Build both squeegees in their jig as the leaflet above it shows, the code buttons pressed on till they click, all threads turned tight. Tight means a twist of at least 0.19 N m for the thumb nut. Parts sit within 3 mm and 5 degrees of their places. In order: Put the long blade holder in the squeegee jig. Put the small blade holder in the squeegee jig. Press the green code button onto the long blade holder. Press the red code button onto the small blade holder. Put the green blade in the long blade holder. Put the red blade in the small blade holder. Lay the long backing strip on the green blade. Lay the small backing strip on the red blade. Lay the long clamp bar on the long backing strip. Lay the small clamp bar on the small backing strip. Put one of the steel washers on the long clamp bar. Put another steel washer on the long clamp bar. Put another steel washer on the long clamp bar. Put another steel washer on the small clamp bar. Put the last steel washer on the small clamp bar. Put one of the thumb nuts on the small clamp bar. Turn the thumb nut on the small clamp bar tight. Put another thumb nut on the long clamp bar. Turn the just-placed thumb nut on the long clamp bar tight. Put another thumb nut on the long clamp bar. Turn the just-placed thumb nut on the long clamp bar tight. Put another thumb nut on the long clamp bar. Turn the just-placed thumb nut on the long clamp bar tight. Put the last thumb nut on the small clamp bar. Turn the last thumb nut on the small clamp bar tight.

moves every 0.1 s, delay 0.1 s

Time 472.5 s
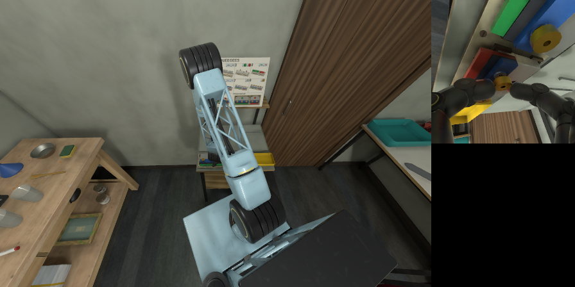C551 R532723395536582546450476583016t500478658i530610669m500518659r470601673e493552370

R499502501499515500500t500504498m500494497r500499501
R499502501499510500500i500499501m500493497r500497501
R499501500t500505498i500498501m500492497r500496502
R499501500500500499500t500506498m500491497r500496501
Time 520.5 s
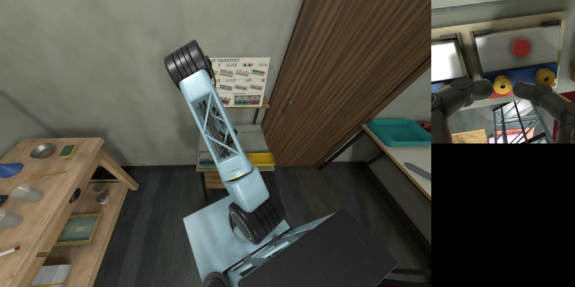C551 R531724394512599499599488493024t500475658i530620661m500523661r470618663e486550365

R501500499500462501500i500503497r500505495
R501499500500464501500i500503497r500504496
R500500500500464500500i500503497r500504496
R500499500500463501500r500503497
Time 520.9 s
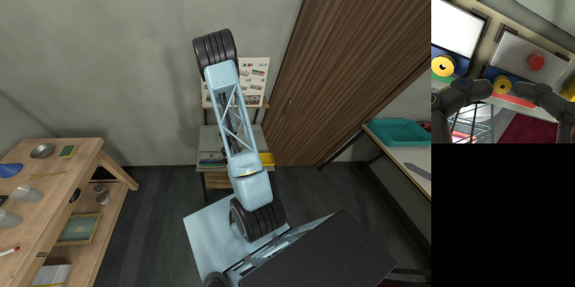C551 R531724394511599505588488546024t500475658i530618662m500523661r470620661e505543368

R500500500500461501500i500503497
R500500501500458501500
R501500500500454501500r500503497
R501499500500452501500r500503497
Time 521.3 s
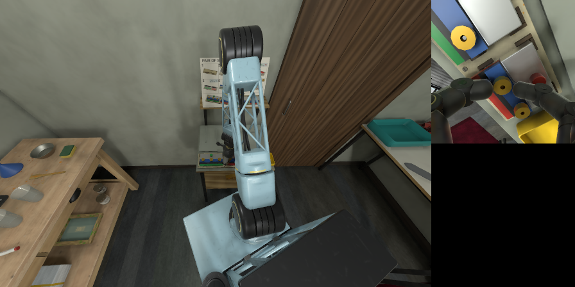C551 R531724394506599510547488587024t500475658i530616664m500523661r470619662e522541370

R501500500500452501500r500506494
R500500500500452501500
R500500500500452501500
R501500500500453501500
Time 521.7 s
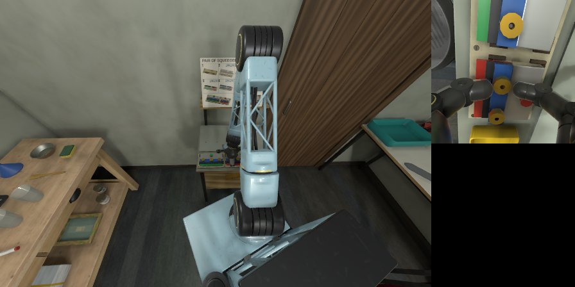C551 R531724394498599511479489597024t500475658i530616665m500523661r470619662e536540371

R501500500500453500500
R500500501500452500500
R500500500500455501500t500502500i500509492m500498500
R501500500499472501500t500505500m500494500
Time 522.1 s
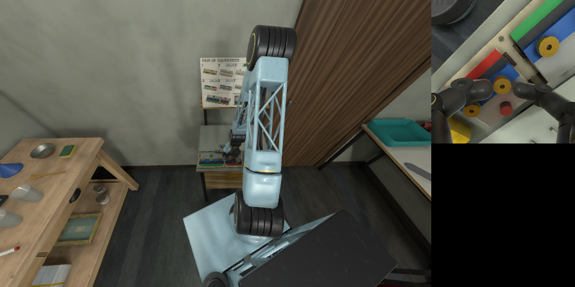C551 R530724395492599508427489568024t500475658i530616665m500523661r470619662e545541371

R501500500499490500500
R499500500500499500500t500504500m500494500
Rt500501499i500505496m500496498r500505495
Rt500502498i500503498m500495497r500504497
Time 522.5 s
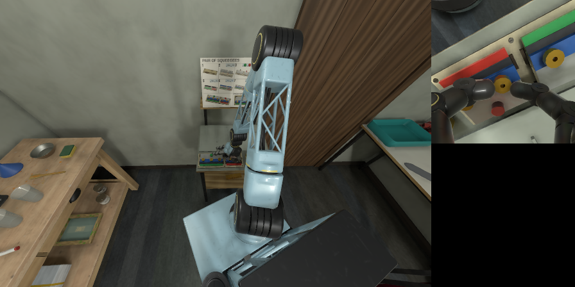C551 R531723395490599506413489547018t500478659i530620661m500519661r470619662e549541371

R500501500500504500500i500501499r500502498
R500500500500521500500i500498501
R500498499500540500500i500499501r500499500
R500498499500550500500r500496503
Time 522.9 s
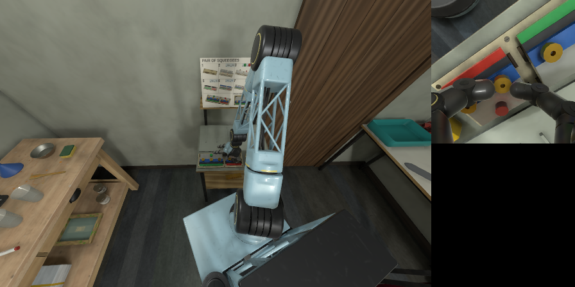C551 R530723395491599507423488563017t500478658i530618663m500518660r470620661e548541371

R500499499500551499500t500504498i500502498m500494497r500495504
R500500500500551499500i500500499m500494497r500495504
R500500500500551500500t500504498i500499501m500493497r500496503
R500500500500551500500t500505498i500495504m500492497r500496503
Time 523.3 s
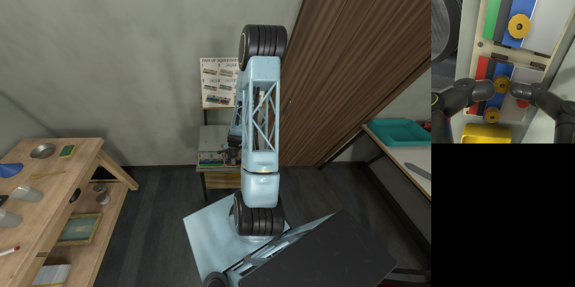C551 R531723394498599511486489598015t500478657i530618662m500517660r470615664e538540371

R500500500500550499500i500493505m500491496r500496503
R499500500500550499500t500506498i500496503r500496503
R499500500500549499500t500507497i500497502m500490495r500496502
R499500500500544500500t500508497i500496503m500489495r500496502
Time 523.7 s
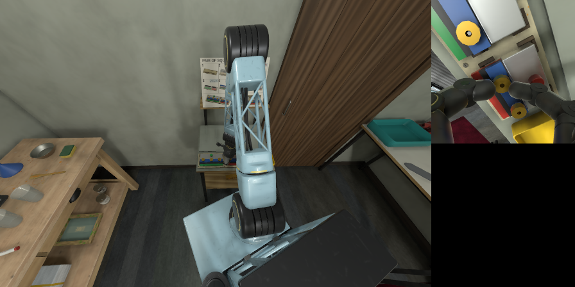C551 R531723394506599509556489582015t500478658i530613666m500517660r470611668e526540370

R499500500500539499500t500508496m500488494r500496502
R499500500500535499500t500509496i500495503m500487493r500496503e448509493
R499500500500534499500m500486493r500495503
R499500500500534499500t500509495i500496502m500485492r500494503
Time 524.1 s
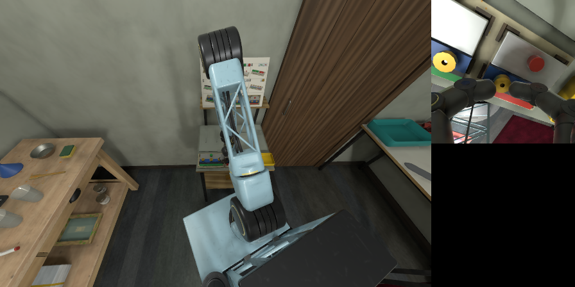C551 R531723394510599504591489540015t500479658i530608670m500517661r470606671e508542368

R500500501500531499500i500494503r500494503
R500500501500518499500i500493504r500494503
Ri500492504m500486492r500495503
Ri500493503r500496502
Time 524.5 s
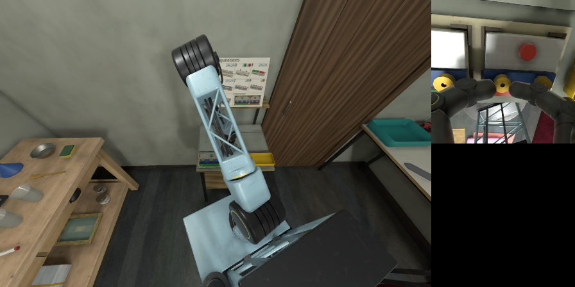C551 R531723394511599501599489505015t500479658i530602673m500517661r470599674e491547365

Ri500495502m500486493r500497501
Rt500508496i500497501r500498501
R500501500500503500500m500487493
R500501500499516500500
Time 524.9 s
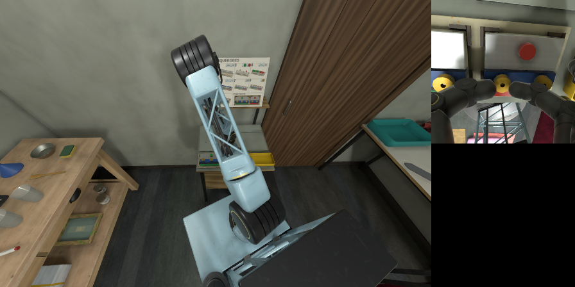C551 R531723394511599501599488505015t500479658i530595676m500517661r470595676e490547365

R500501500499529500500
R499501500500535500500
R500501500500536500500
R500501500499536500500
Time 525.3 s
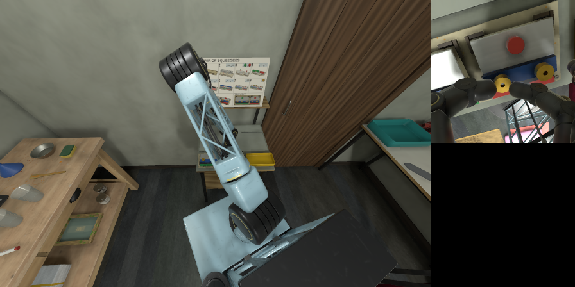C551 R531723394510599496593489465015t500479658i530595676m500518661r470595676e481552364

R500501500499531499500
R500501500500518499500
R501501500500506500500
Re498503500
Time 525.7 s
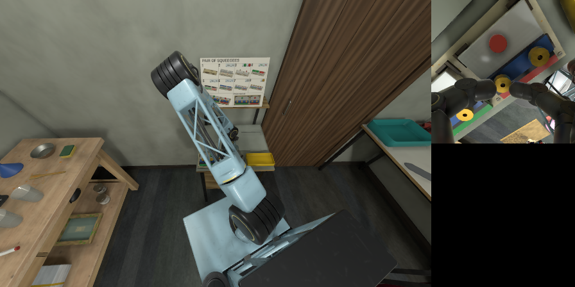C551 R531723394509599493575489435015t500479658i530595676m500518661r470595676e474557363

hold
hold
Rt500505497m500491495
Rt500501499m500498499
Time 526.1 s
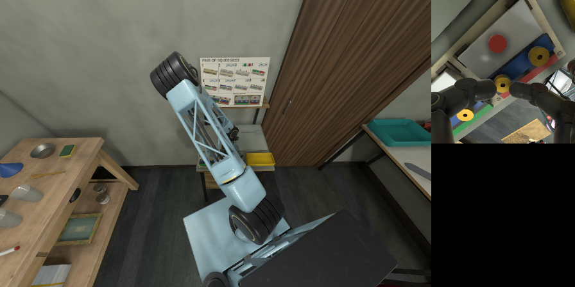C551 R531723394508599493574489434015t500479658i530595676m500518661r470595676e473557363

Rt500499500m500501500
hold
Rt500498500m500501500
R500500499t500497500i500507497m500503500r500507497
Rt500496500i500511495m500505500r500511494
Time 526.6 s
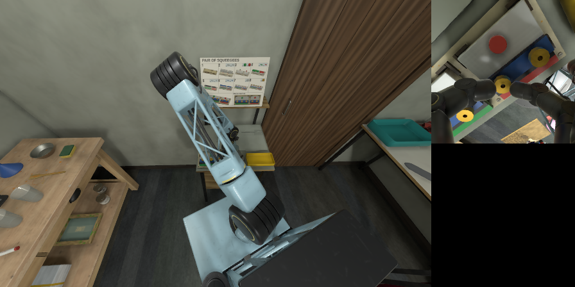C551 R531723394508599493574489434016t500479658i530595676m500519661r470595676e473558363

Ri500519489m500504499r500517490
Ri500518489m500502499r500516490
Ri500516489r500516489
R500500500500495500500i500510492r500512491
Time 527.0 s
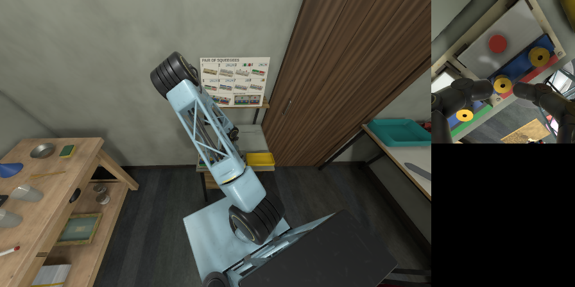C551 R531723394508599493575489434024t500475658i530609668m500523661r470608669e473558363

R500501500500480500500i500506495r500508493
R500502500500465500500r500505496
R501502500500458500500i500505496
R501501499500458500500i500503497
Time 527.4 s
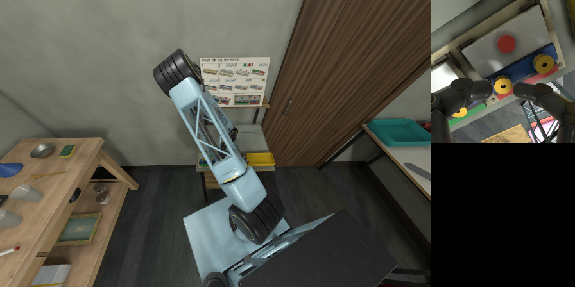C551 R531723394510599495589489456024t500475658i530622659m500523660r470623658e477555363

R501499500500460500500i500501499
R500499500500463500500
R500500500500465501500
R500500500500466501500
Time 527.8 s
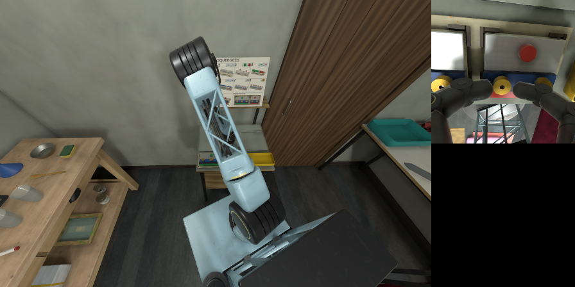C551 R531724394512599501599488512024t500475658i530625657m500523660r470625657e491548365

R501499500500467501500
R500499500500467501500
R500500500501466501500
R501500500501462501500
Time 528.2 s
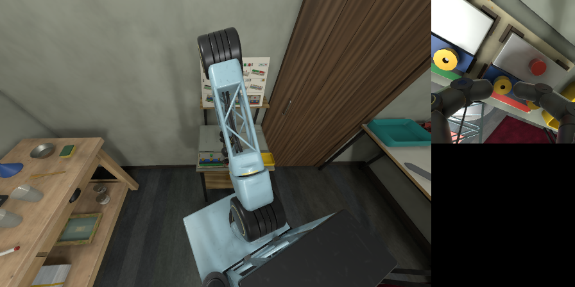C551 R531724394510599506581489557024t500475658i530625657m500523660r470625657e510542369

R501500500500458501500
R500499500500454501500
R500500500500451501500
R502500500500450501500
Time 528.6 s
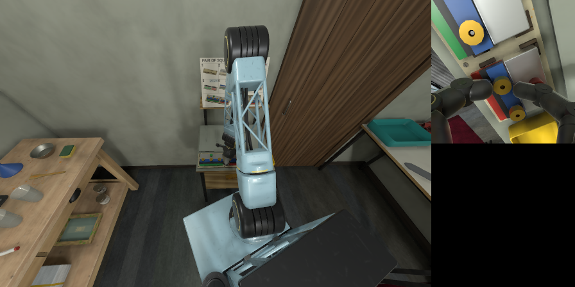C551 R531724394505599511535488593024t500475658i530625657m500523660r470625657e528540371

R501500500500449500500
R500500500500449500500
R500500500500452501500t500502500m500499500
R501500501499468501500t500505500m500495500
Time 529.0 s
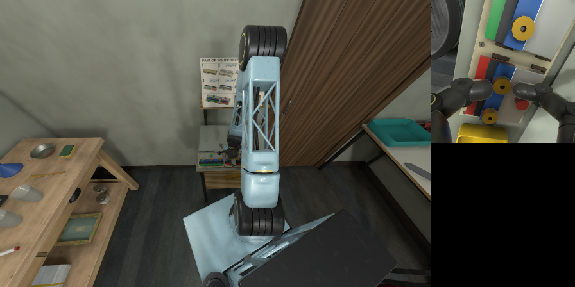C551 R531724394498599511472488595024t500475658i530625657m500523660r470625657e539540371

hold
Rt500504500m500495500
R500500499500501500500t500499500m500498500
Rt500503497i500498502m500493496r500499501
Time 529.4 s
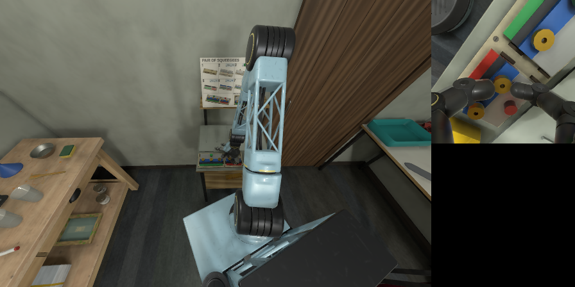C551 R531723395493599509438489578018t500477659i530625657m500519660r470625657e544541371

R500500500500503500500t500504497i500495504r500496503
R500499500500516500500t500503498m500495497r500495504
R500498499500531500500m500496499
R499498499500540500500t500504498i500495503m500495498r500495504
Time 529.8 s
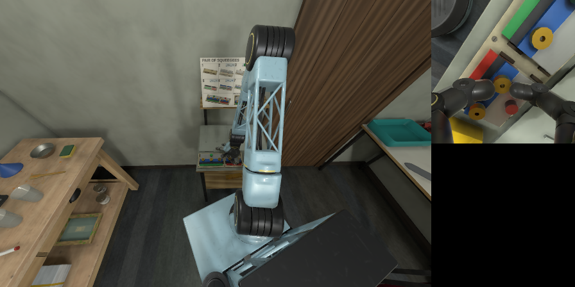C551 R531723395494599509445489583017t500477658i530620661m500518659r470621660e543541371

R500499500500543500500i500495504m500494497r500494504
R500500500500543500500t500504498i500495504m500492496r500494504
R500500500500542499500t500505498i500496503r500496503
R499500500500542499500i500496503m500492497r500497502
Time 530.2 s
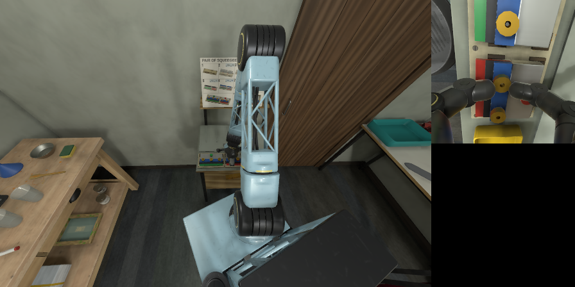C551 R531723394500599511501489599016t500478657i530615664m500517660r470614665e536540371

R499500500500542499500t500506498i500496502m500491496r500497503
R500500500500542499500t500507497i500497502m500490495r500496503
R499500500500540499500t500508497i500497502m500489495r500496503
R499500501500527500500t500508496i500497502m500488494
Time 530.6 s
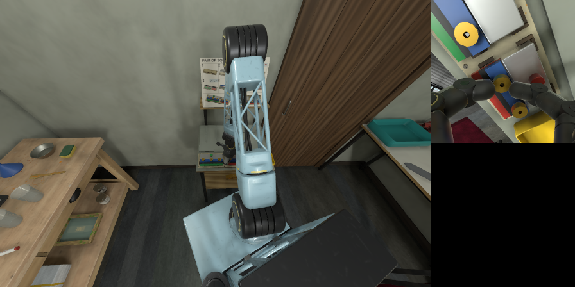C551 R531723394506599509557489581016t500478658i530610668m500518660r470611668e523540370

Rt500509496i500496503m500487493r500497502
Rt500509495i500495503m500486492r500497502
Rt500510495i500495503m500485492r500497502
R500501500500501499500i500495503r500497502
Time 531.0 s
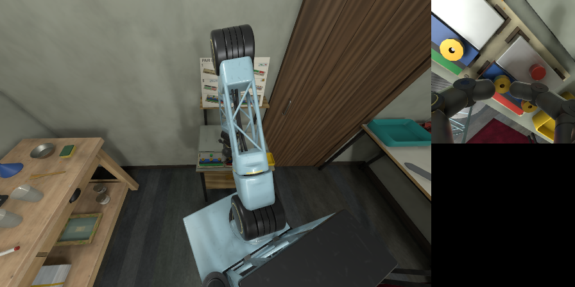C551 R531723394508599507575489565017t500478658i530606670m500518661r470607670e516541369

R500501500500513499500t500511495i500494503m500483491r500497502
R500501500500527499500t500511494i500495503m500483490r500497502
R500501500500531500500i500495502r500497501
R500501500501519500500i500496502r500498501
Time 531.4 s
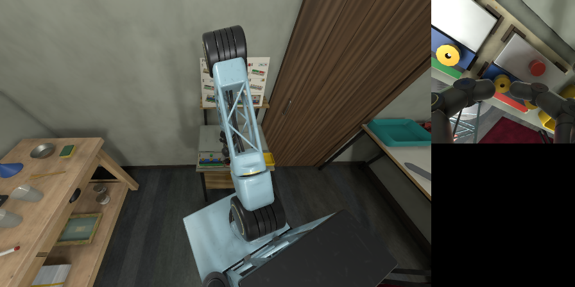C551 R531723394509599506582489557017t500478658i530601674m500518661r470604672e509542368

Rr500498501
R500500500500501499500t500510495i500498501r500496502
hold
hold
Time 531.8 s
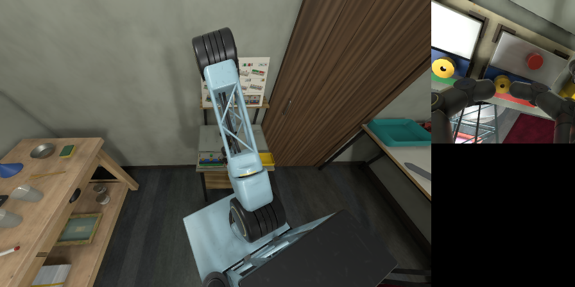C551 R531723394510599504593489536016t500478658i530596676m500518661r470601674e503543367

Ri500499500r500497501
Rt500507497m500489494r500499500
Rt500502499m500497499r500501500
Rt500499500i500501500m500501500
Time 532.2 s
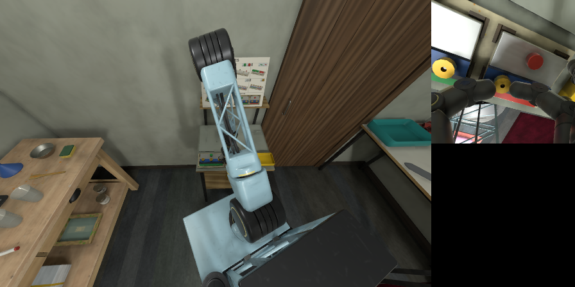C551 R531723394511599504593489536016t500479658i530595676m500518661r470597676e502543367

hold
Rt500498500m500502500
Rt500497500i500507497m500504500r500506496
Rt500496500i500517490m500505500r500513492
Rt500498500i500520487r500519487
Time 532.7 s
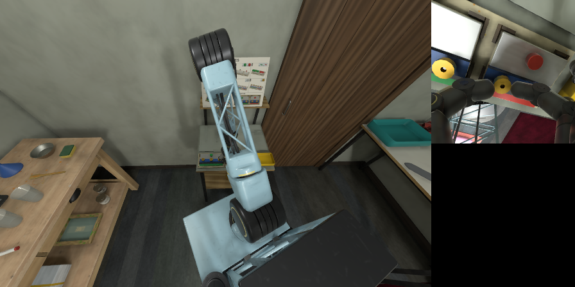C551 R531723394511599504593488536021t500476658i530599675m500521661r470601673e502543367

Ri500519487m500502499r500516489
Ri500513490m500500499r500513490
Ri500508494
Ri500504496r500505496
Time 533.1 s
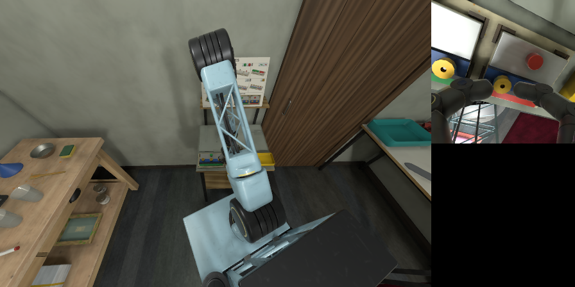C551 R531723394511599504593488536025t500475658i530620661m500523660r470619661e502543367

hold
Ri500501499
hold
R500497499
R500486499
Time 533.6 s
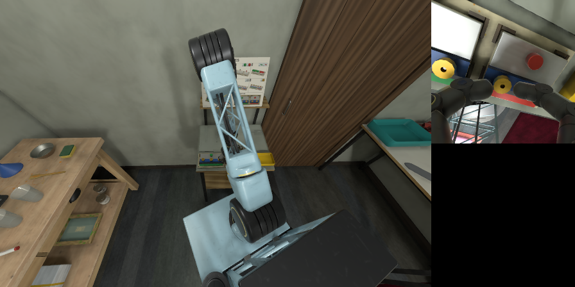C551 R531723394511599504593488536025t500475658i530624657m500523660r470625657e502543367

R500474497t500497500m500502500
R500462492t500494500m500506500
R501455486t500493500m500507500
R501451482e493464449
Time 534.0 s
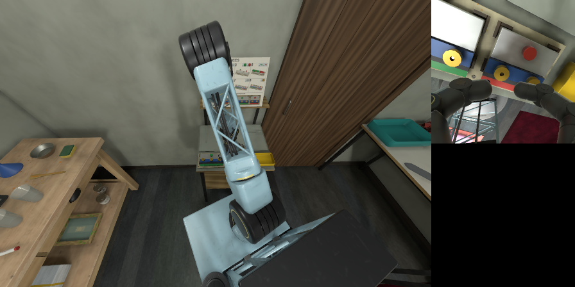C551 R531713393511599504593489536029t500473658i530624657m500525660r470624657e497537358

R501451480e506463449
R501460484e509470456
R501472488
R500486494
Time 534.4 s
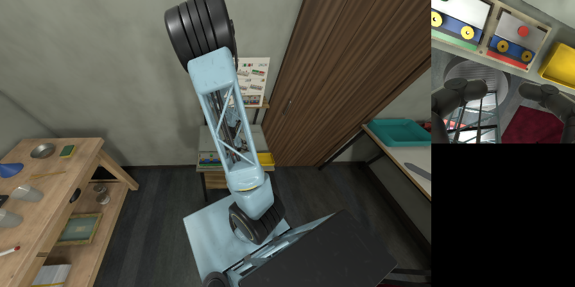C551 R531694386510599505593489536039t500468658i530624657m500530660r470624657e498522338

R500495498
hold
hold
hold
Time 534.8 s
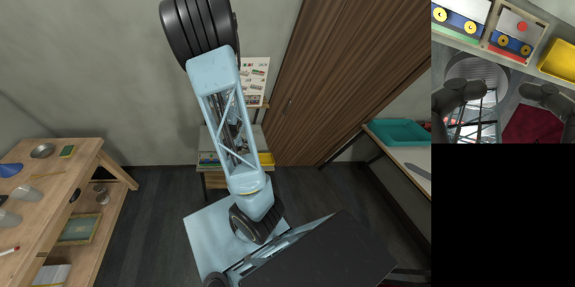C551 R531691384510599504593489536039t500468658i530624657m500530660r470624657e498520333

hold
hold
hold
hold
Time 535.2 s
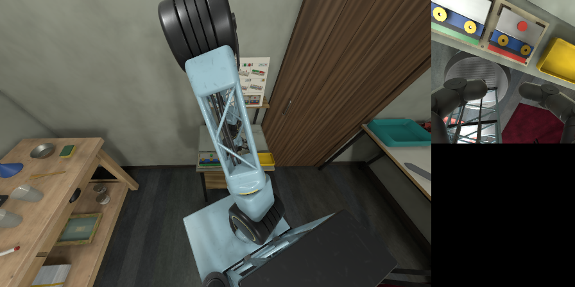C551 R531691384511599504593489536039t500468658i530624657m500530660r470624657e498520333

hold
hold
hold
hold
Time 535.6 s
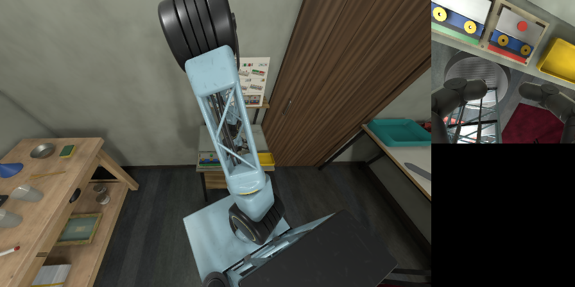C551 R531691384511599504593489536039t500468658i530624657m500530660r470624657e498520333

done
